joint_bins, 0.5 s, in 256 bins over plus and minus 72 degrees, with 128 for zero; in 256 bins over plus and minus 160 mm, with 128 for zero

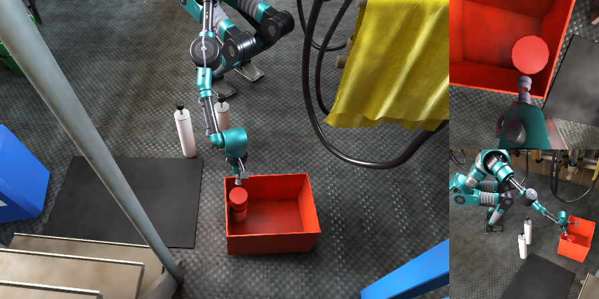R joints 90 41 -58 23 -105 38 -10, 597 -469 211, 29 -17 -94, -22 -97 11, 40. Torso joints 9. Camera 988 -815 1155, -46 35 -82, 63 78 -3

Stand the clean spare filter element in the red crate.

119 168 116 217 73 134 221 255 128
